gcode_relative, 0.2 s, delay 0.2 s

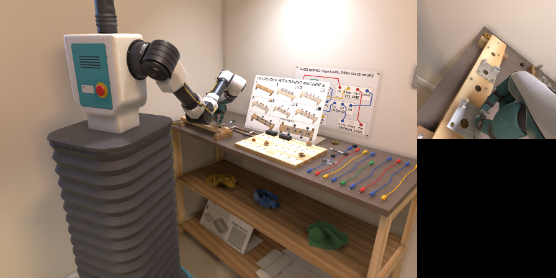R 583 -140 88, -4 2 -100, 42 91 0, 2, tips 16 35 125, 16 59 125, 7 45 62, -10 43 56, -22 42 51. Base. Camera -749 -704 510, 85 40 -35, 42 -91 -2

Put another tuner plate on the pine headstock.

G91 G1 X0.5 Y-0.4 Z-0.5 A0.0 B0.0 C0.0 S0.0
